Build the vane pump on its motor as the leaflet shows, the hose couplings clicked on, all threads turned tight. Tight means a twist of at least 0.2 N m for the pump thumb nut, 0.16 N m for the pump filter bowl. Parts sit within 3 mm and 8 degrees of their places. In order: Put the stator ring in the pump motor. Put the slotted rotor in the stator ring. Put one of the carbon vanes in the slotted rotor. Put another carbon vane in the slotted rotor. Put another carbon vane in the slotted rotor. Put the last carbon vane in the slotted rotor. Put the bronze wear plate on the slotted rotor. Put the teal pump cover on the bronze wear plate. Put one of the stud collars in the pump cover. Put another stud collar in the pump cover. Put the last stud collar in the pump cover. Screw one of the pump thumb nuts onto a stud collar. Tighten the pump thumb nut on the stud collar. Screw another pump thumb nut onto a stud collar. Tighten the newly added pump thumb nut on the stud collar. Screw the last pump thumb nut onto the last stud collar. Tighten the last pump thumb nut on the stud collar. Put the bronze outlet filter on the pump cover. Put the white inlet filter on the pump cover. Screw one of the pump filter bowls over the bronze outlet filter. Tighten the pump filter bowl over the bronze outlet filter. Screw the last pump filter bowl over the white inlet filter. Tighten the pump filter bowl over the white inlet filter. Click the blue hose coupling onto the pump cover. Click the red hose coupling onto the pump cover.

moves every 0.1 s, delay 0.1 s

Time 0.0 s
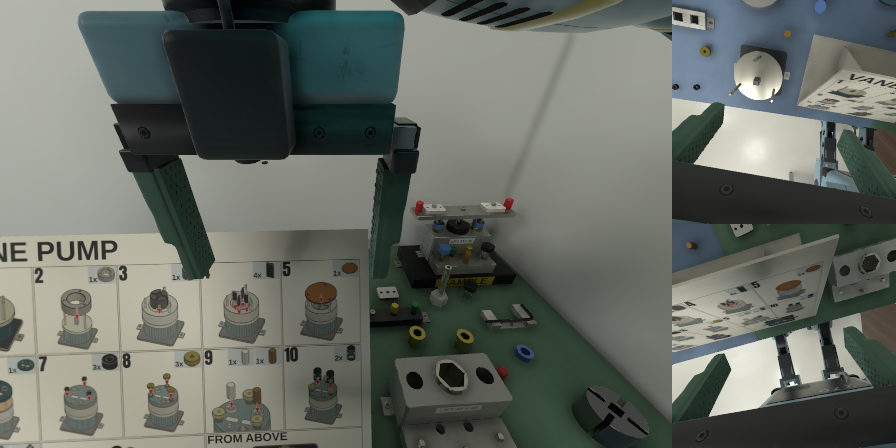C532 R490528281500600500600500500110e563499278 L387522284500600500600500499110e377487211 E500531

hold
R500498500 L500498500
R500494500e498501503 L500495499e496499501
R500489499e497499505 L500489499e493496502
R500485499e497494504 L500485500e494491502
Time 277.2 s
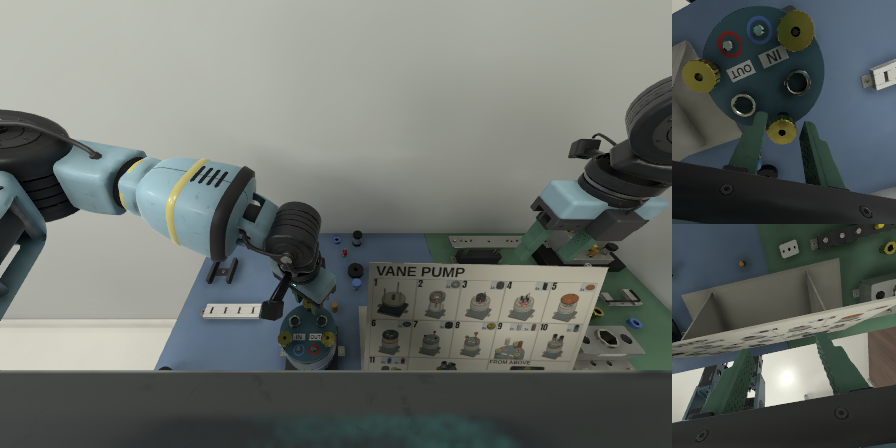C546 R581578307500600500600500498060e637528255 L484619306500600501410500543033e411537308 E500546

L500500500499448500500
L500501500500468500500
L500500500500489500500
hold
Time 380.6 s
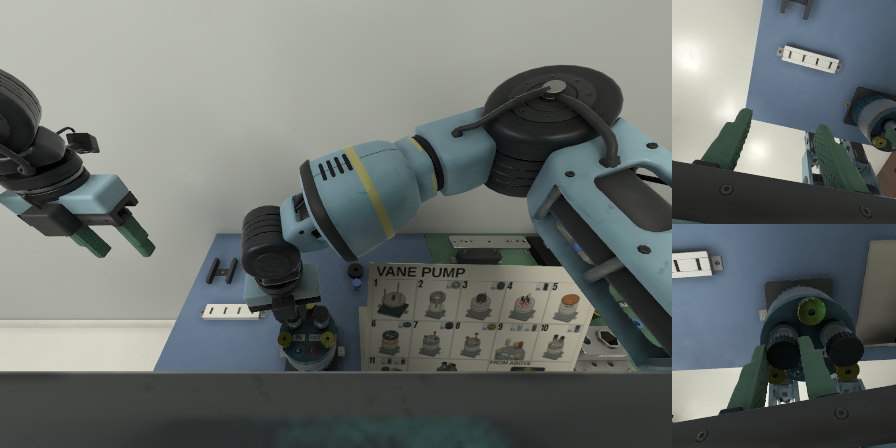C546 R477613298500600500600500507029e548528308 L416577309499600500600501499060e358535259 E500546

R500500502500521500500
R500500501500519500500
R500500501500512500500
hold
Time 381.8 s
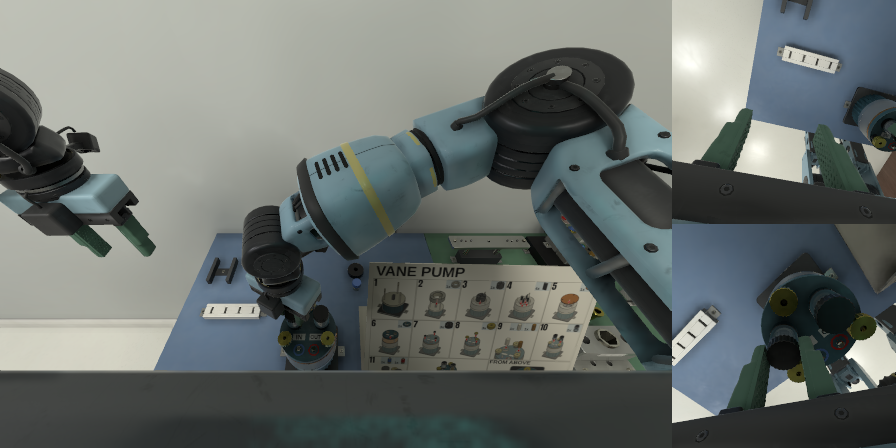C546 R477613299500600500587501451029e547525307 L416577309499600500600501499060e358535260 E500546

R500500501500501500509
hold
hold
R500497500
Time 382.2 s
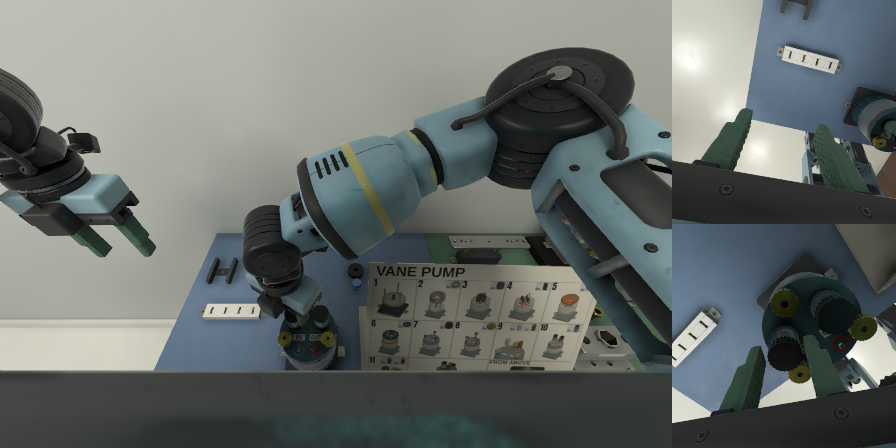C546 R477613299500600500587501451038e547525307 L416577309499600500600501499060e358535259 E500546

R501484500500499500500
R504469500500497500500
R517463501500495500500
R531464502500494500492
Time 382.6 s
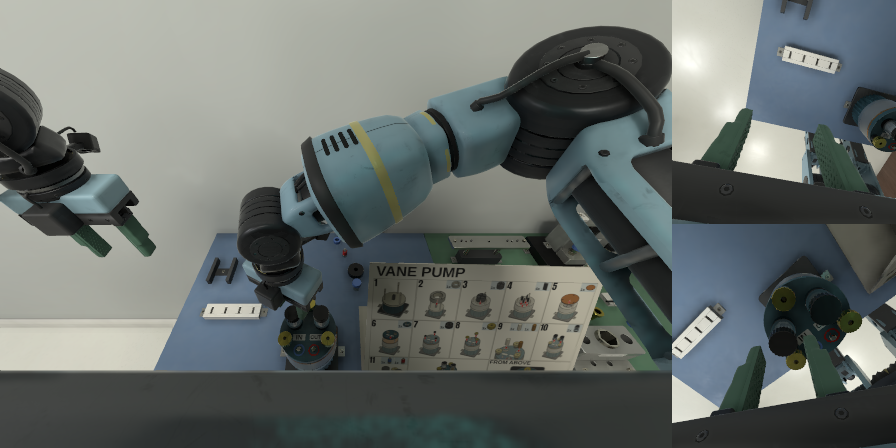C546 R481602299499600500589501454038e553519306 L416577309499600500600501499060e358535259 E500546

R542471502500493500500
R548480501499493499500e549486493
R551487501499493499500e551490491
R552491500500492499500e553496489
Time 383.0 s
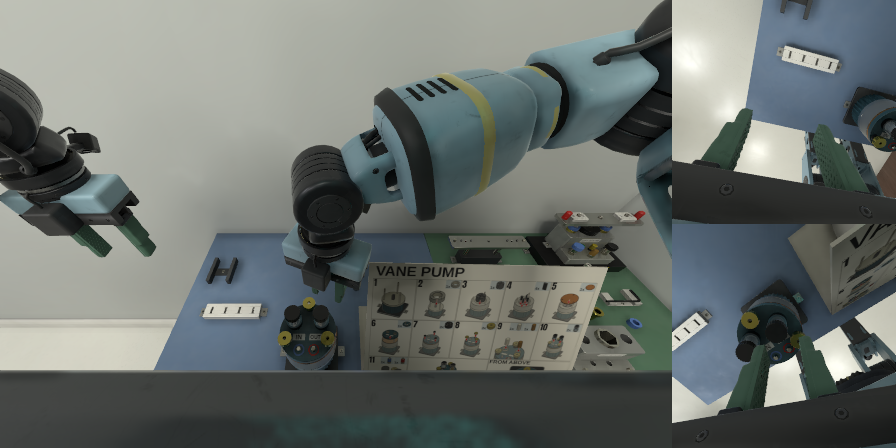C546 R500592300499600500593501464030e574513303 L416577309499600500600501499060e358535259 E500546

R553495499500492500500e554499485
R553496499500493500500
R553499499500493499500
R553501498500493499500
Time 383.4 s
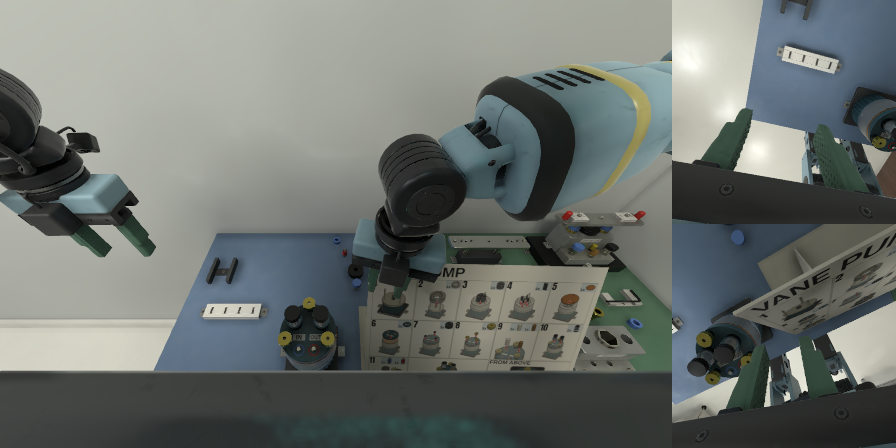C546 R524590299499600500597501475030e598514295 L416577309499600500600501499060e358535259 E500546

R553502497500493499500
R553504497500493499500e550513466
R553505497500493500500e547515461
R553506496499493500500
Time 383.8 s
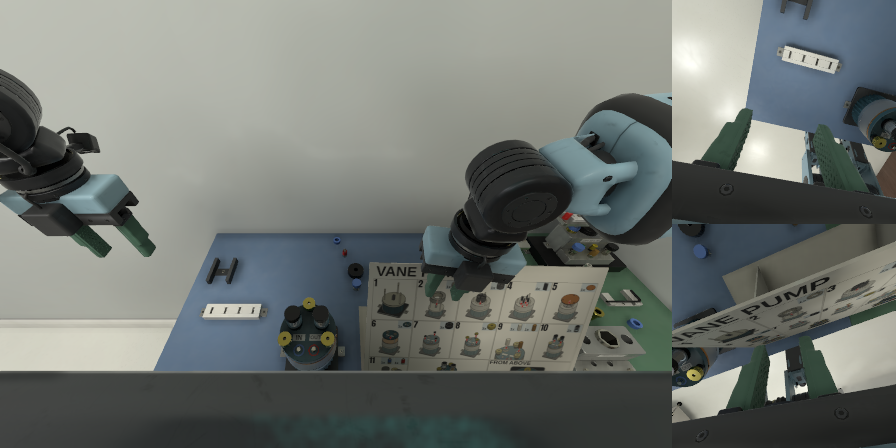C546 R547592298499600501599501486030e621520279 L416577309499600500600501499060e358535259 E500546

R552507495499493499500
R552507495500493499500
R552508494500492499500
R552509494500492499500
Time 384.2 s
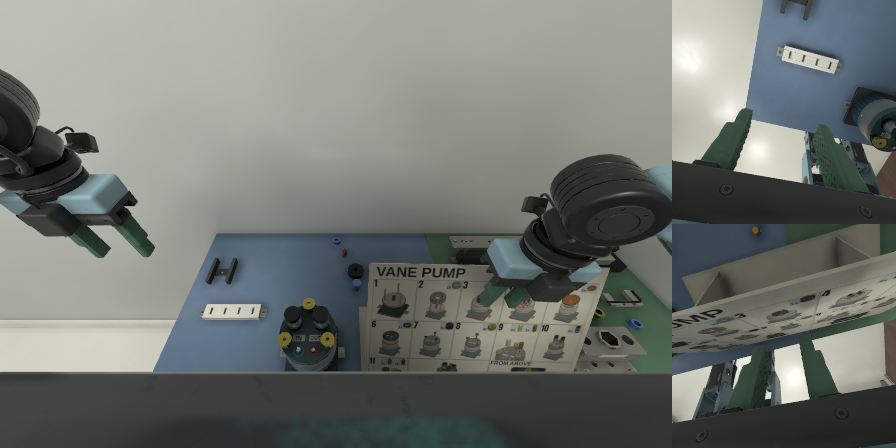C546 R570595295499600500600501497030e638533257 L416577309499600500600501499060e358535259 E500546

R552510494500493499500
R552511494500493499500
R552512493500493499500
R552513493500493499500
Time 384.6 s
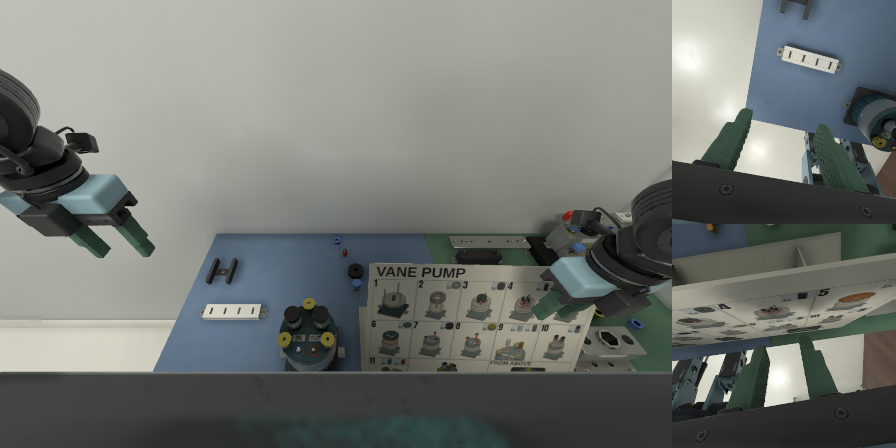C546 R593600292499600500600501509030e644546233 L416577309499600500600501499060e358535259 E500546

R552513493500493500500
R552514492500493500500e497525461 Le500501500
R551515491500493499500e495524465
R550515492500493499500e494518472
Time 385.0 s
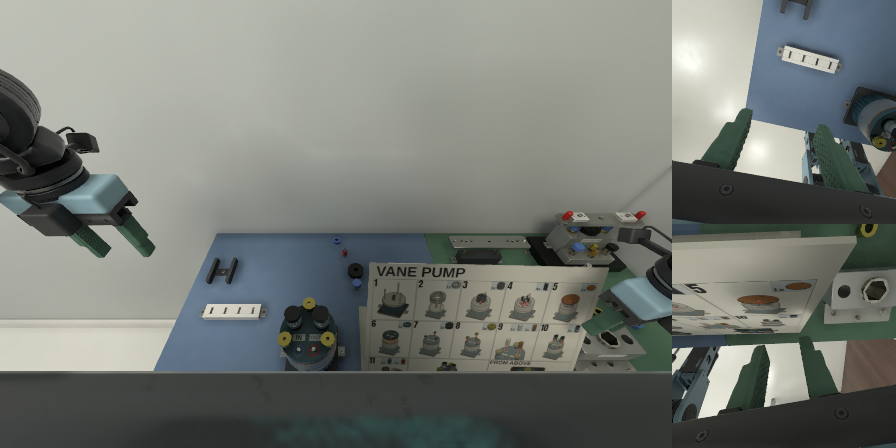C546 R615606288499600500598501520030e643558216 L416577309499600500600501499060e358535260 E500546

R550516491500493499500
R550517490500493499500
R550518490500493499500e495507483
R549519490500492499500e495508486
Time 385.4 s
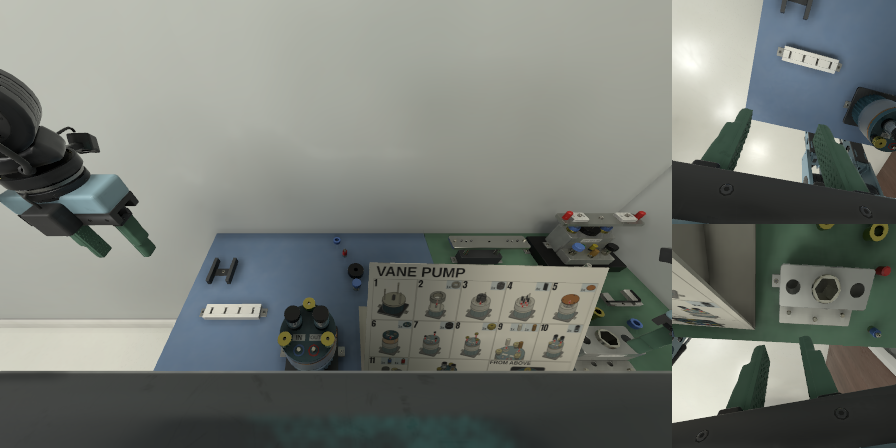C546 R637614284499600500595501530030e640562206 L416577309499600500600501499060e358535260 E500546

R548520489501492499500 Le500499500
R547522489500493499500
R546522489500493500500
R545526488500492500500e500501501
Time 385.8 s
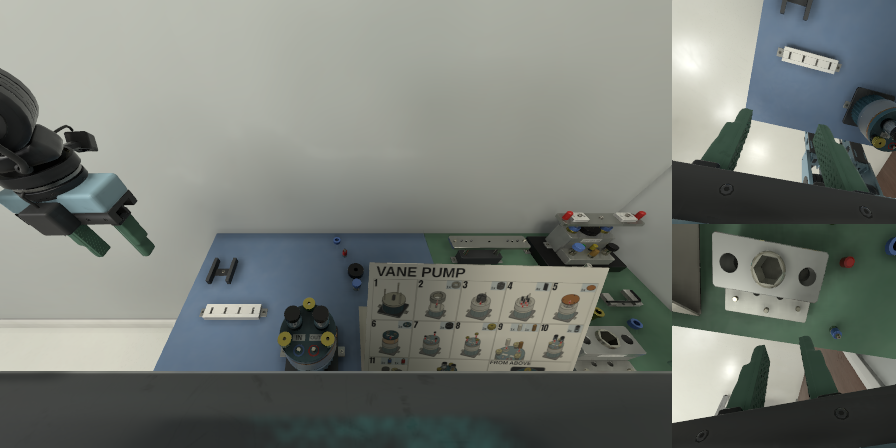C546 R658623278499600500591501541030e639562204 L416577309499600500600501499060e358535259 E500546

R543529488500492499500e501503505
R538531489500493499500e502502508
R527532493501495499500
R515532496500496499500
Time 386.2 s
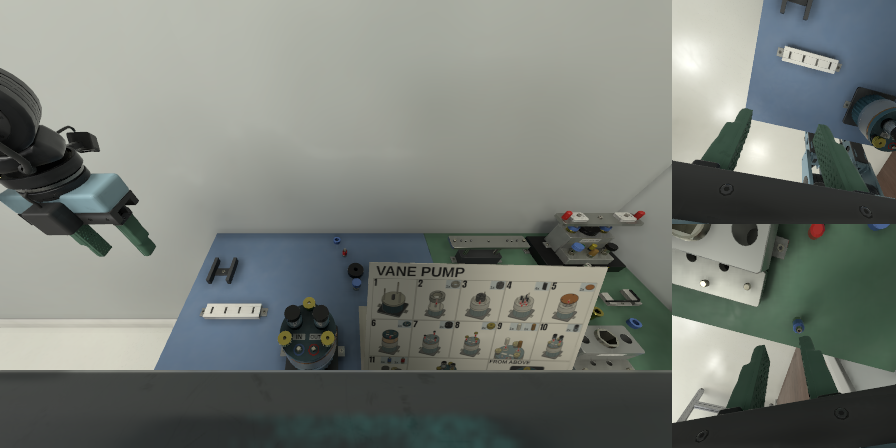C546 R674637274499600500587501550030e640563207 L416577309499600500600501499060e358535260 E500546

R506520500
R501506501
hold
hold
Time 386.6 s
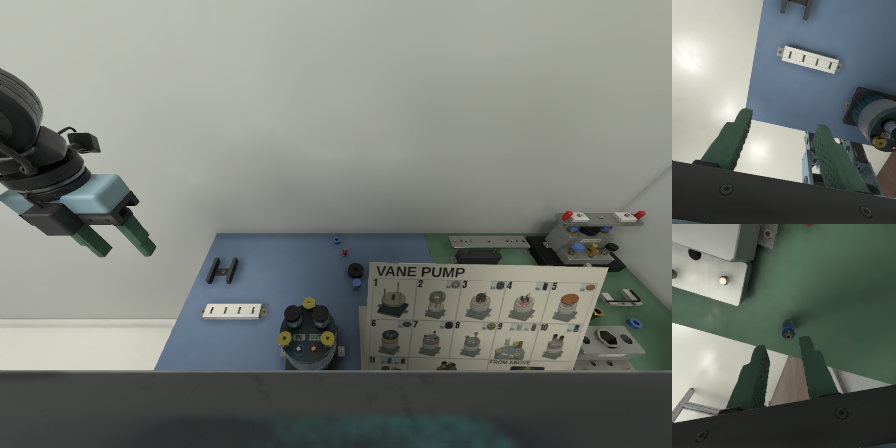C546 R675642273500600500586500551030e640563209 L416577309499600500600501499060e358535260 E500546

R501505504
R503512507501500500500
R503519505e505489516
R501524501e506483520
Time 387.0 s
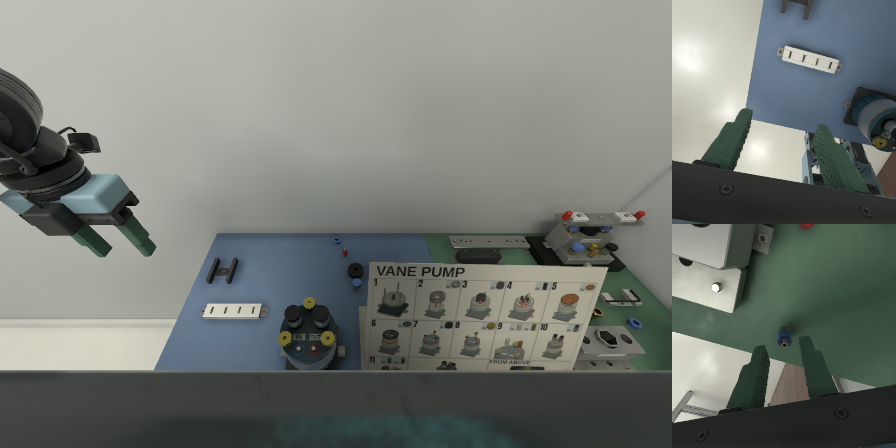C546 R676647275500600500586500551030e642560213 L416577309499600500600501499060e358535259 E500546

R500518500e505487516
R500508500e502494509
Re501498503
R500501499
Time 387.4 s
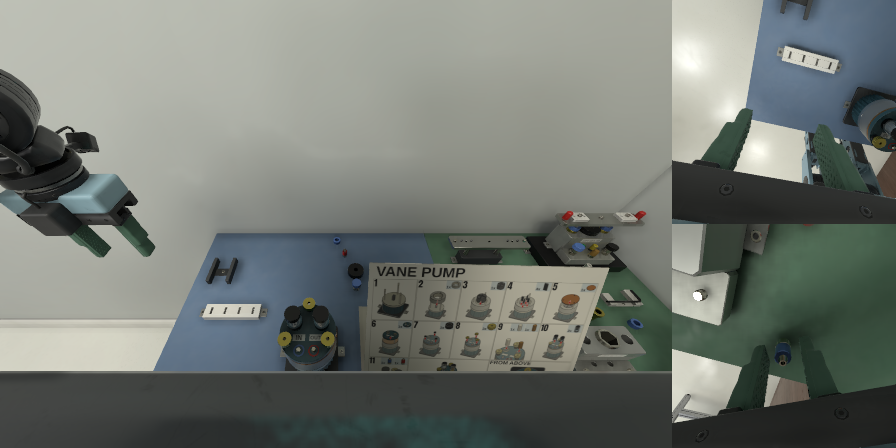C546 R676652275500600500586500551030e643557218 L416577309499600500600501499060e358535259 E500546

hold
R500500500500500500470
hold
hold
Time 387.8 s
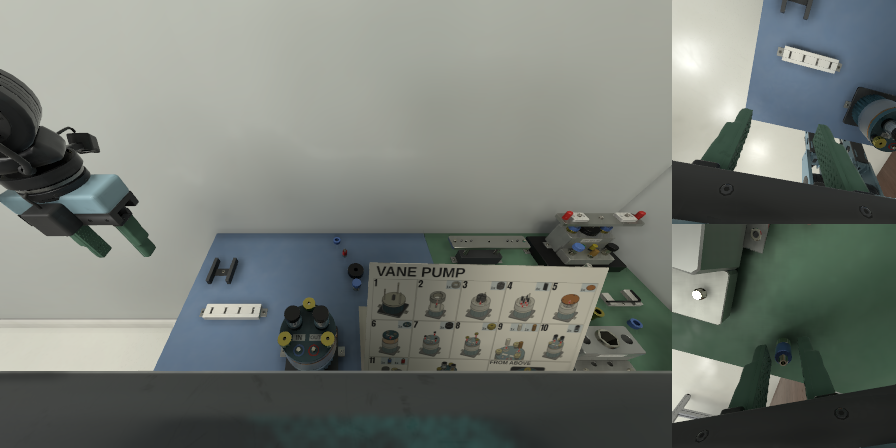C546 R676652275500600500586500551014e643557217 L416577309499600500600501499060e358535259 E500546

hold
hold
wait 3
R499483500
R498466501500499500500e498494483
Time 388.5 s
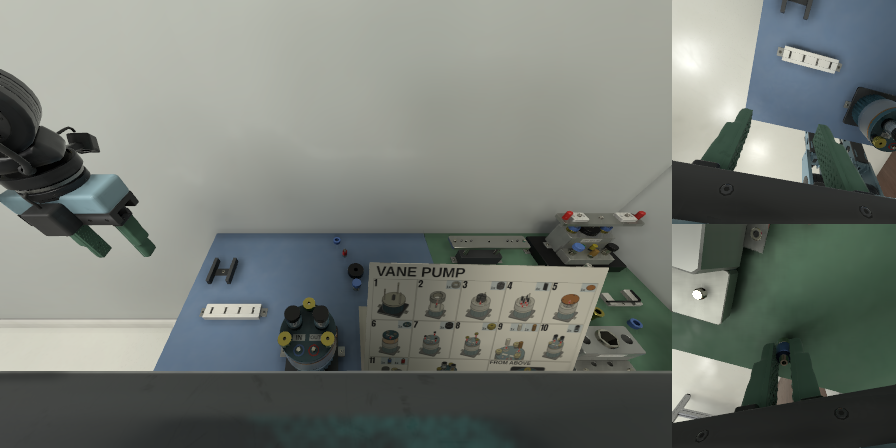C546 R676649275500600501586500551013e643557215 L416577309499600500600501499060e358535259 E500546

R492455502500498500500e498490481
R486450504499497500500e497494481
R479450505499496500500e496500482
R473453507500496501500
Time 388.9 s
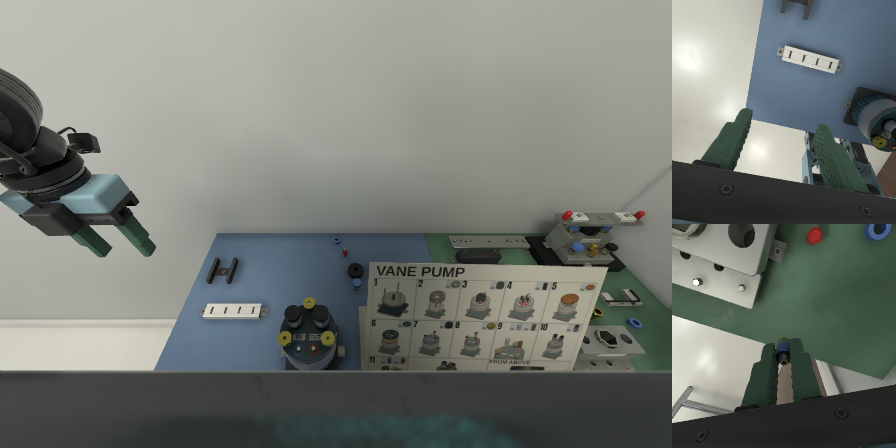C546 R670628276500600500584499555013e641555207 L416577309499600500600501499060e358535259 E500546

R467457508500497501500
R463460508500497501500
R460464508499496500500
R457466509499496500500e501500503
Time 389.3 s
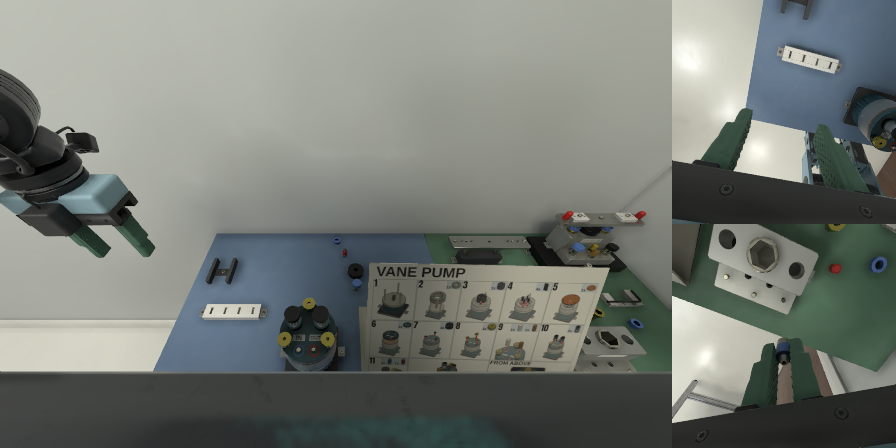C546 R655611280501600501581499559013e640553203 L416577309499600500600501499060e358535259 E500546

R455469509500496501500e501503504
R453471508500497501500
R452475508499497501500
R451476508500496501500
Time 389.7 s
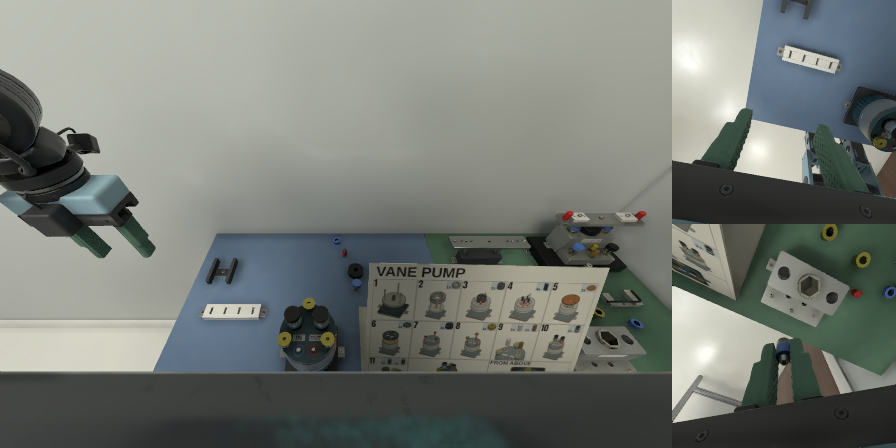C546 R635598283501600500578500563013e641553206 L416577309499600500600501499060e358535259 E500546

R449478507500496501500
R449480506500497501500
R448483506500497501500
R448485506500496501500
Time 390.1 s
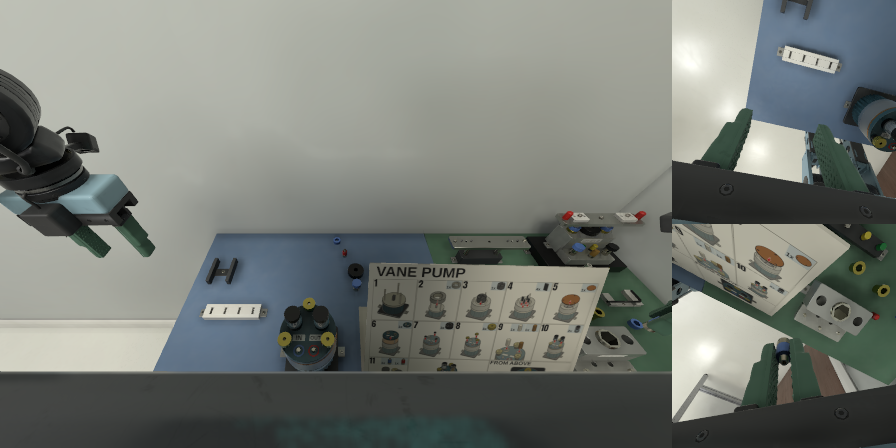C546 R612589286500600501574500567013e643549216 L416577309499600500600501499060e358535259 E500546

R447486506500496501500
R446488506500497501500
R446490505500497500500
R446491504499496500500e494480552
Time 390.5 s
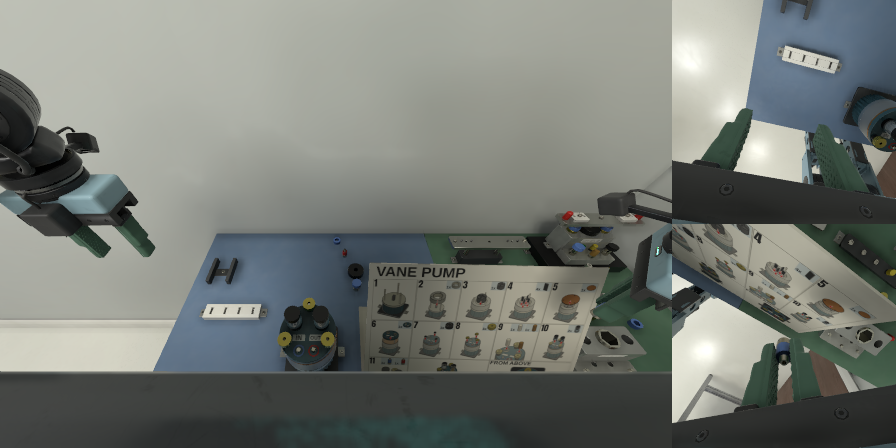C546 R589583288501600501571499571013e644544235 L416577309499600500600501499060e358535259 E500546

R445493503499496501500
R445494504500497501500
R445497503500497501500
R445498502500496501500
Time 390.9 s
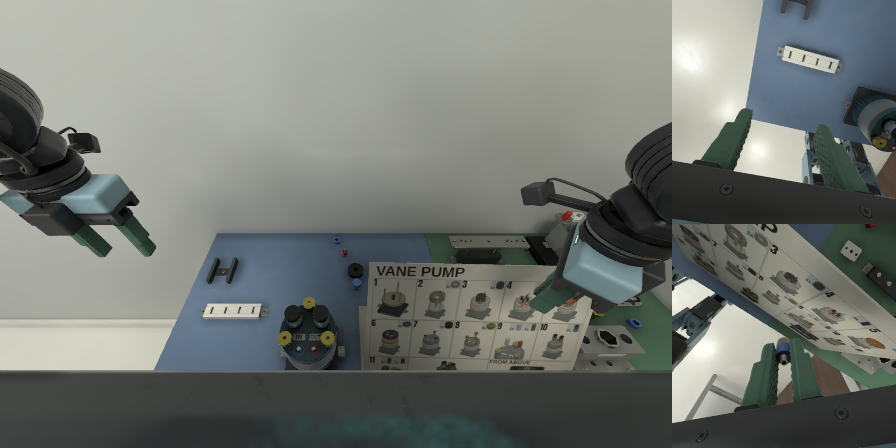C546 R568581290501600500567500574013e639536254 L416577309499600500600501499060e358535260 E500546

R445499502500496501500e465478554
R444501501500497501500
R444503501500497501500
R445505501500497501500
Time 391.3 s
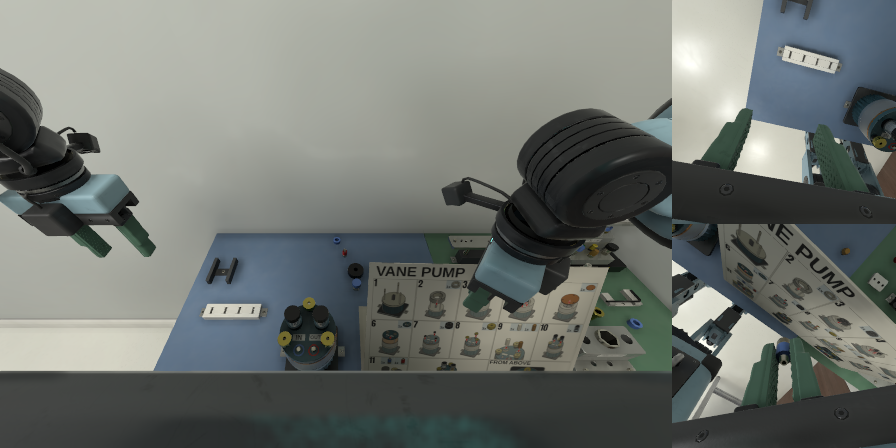C546 R541581290500600500563500578013e618526284 L416577309499600500600501499060e358535259 E500546

R445507500500496501500e446490539
R445508499500496501500e444492534
R446510498500497501500e443496530
R446513498500497501500e443501525
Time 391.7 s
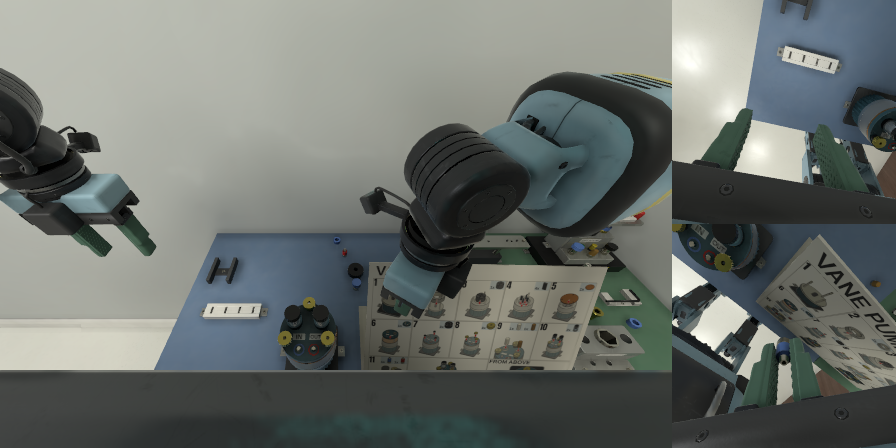C546 R517585289500600500559500581013e594523300 L416577309499600500600501499060e358535260 E500546

R447515498501496501500
R448517497501496501500
R449522496500497501500
R452525496500497501500
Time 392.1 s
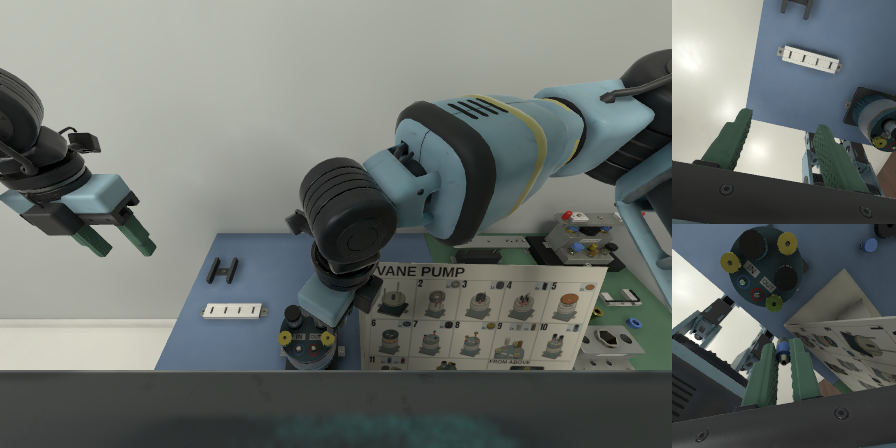C546 R495593288500600500554500584013e568526308 L416577309499600500600501499060e358535260 E500546

R459532497500497500500
R467539498500497500500e462520503
R482542499501498501500
R495538500
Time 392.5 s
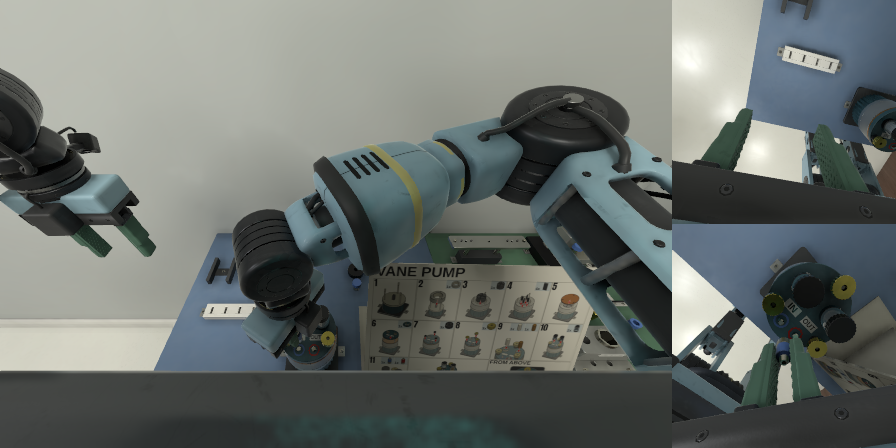C546 R481606286500600499551500586013e554532309 L416577309499600500600501499060e358535259 E500546

R500523501
hold
hold
hold
